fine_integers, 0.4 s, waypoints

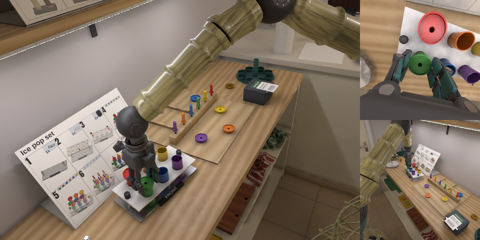R 828 189 968, 1 0 -100, -40 -92 0, 50. Base. Camera 493 711 1616, 29 -76 -58, -95 -30 -8
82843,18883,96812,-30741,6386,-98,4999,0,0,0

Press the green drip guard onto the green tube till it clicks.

82855,18882,95846,-30735,6386,-99,4026,4,3,2
